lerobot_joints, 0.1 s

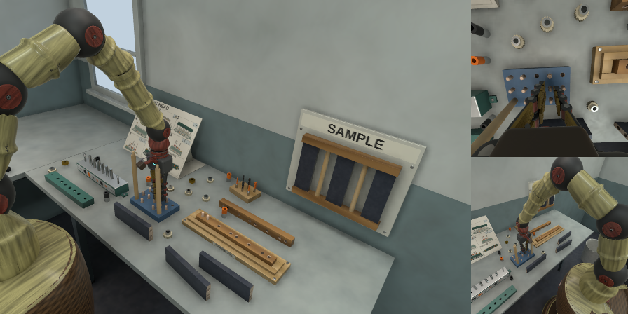R joints 5 21 34 94 0 31 7, 573 -41 73, 0 0 -100, -20 -98 0, 18. Torso joints 250. Base. Camera -219 -688 812, 80 35 -48, 44 -89 9
{"j1.pos": 4.5, "j2.pos": 21.1, "j3.pos": 33.9, "j4.pos": 93.6, "j5.pos": 0.3, "j6.pos": 31.0, "j7.pos": 6.8, "grip.pos": 14, "t1.pos": 249.6, "forward.pos": 0.0, "left.pos": 0.0, "turn_left.pos": 0.0}

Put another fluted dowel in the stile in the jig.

{"j1.pos": 4.5, "j2.pos": 21.4, "j3.pos": 34.0, "j4.pos": 93.4, "j5.pos": 0.3, "j6.pos": 30.7, "j7.pos": 6.8, "grip.pos": 14, "t1.pos": 249.6, "forward.pos": 0.0, "left.pos": 0.0, "turn_left.pos": 0.0}
